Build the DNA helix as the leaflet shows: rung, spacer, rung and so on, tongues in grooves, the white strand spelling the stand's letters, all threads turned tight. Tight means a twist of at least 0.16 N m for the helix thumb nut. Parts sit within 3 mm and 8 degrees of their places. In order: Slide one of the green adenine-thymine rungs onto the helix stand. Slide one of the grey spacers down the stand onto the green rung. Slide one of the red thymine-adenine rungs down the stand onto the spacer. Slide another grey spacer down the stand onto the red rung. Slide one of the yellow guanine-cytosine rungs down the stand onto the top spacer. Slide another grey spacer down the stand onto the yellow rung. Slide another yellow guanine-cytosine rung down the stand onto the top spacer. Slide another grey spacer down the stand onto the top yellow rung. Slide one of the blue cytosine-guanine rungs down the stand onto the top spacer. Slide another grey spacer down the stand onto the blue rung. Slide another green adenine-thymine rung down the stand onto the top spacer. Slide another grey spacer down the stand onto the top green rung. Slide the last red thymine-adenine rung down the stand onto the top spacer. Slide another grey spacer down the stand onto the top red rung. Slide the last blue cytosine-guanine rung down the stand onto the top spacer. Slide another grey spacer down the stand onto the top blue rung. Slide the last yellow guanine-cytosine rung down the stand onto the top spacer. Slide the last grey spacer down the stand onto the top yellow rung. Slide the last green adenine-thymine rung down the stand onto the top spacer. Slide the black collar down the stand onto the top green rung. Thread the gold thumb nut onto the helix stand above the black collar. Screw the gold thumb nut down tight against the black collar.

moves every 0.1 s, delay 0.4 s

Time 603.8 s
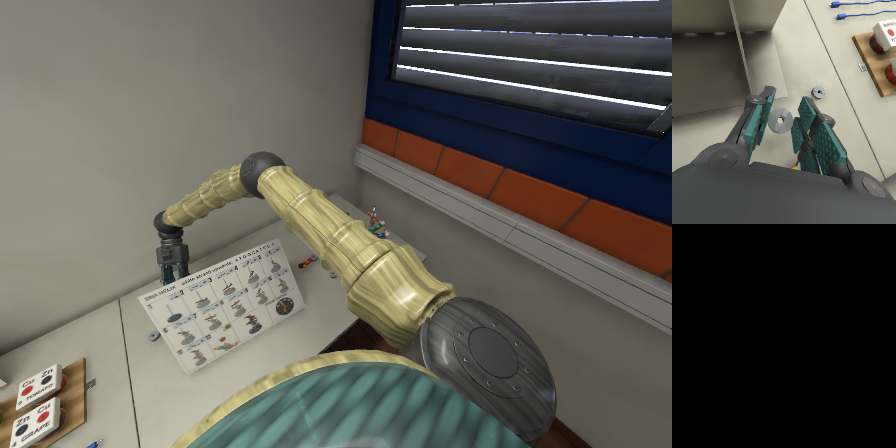C543 R362675362508577437401499487033e460569375 E458543

R541476527500492499500e528480513
R543477527500491499500e529483513
R543478526500491499500e531482511
R544478525500492499500
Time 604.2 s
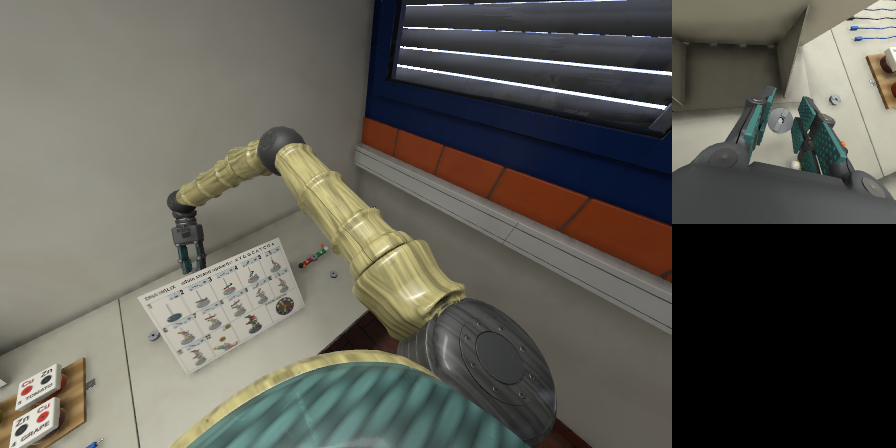C543 R378663374515577438403499476033e471558381 E458543

R545479524499492499500
R545481524500492499500
R546481523500492500500e534484508
R547482522500492499500e535487508
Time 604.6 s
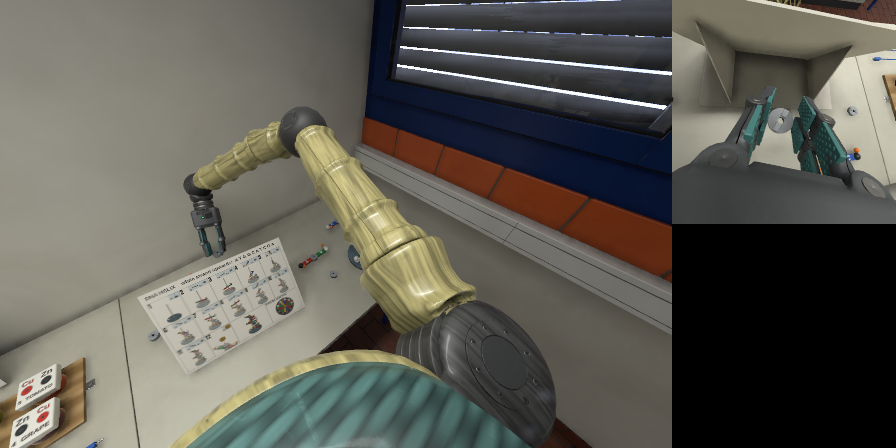C543 R394654384522577440406500466033e482552385 E458543

R548482522500492499500
R548483521500492499500
R548483520500492499500e536487504
R549484519500492499500
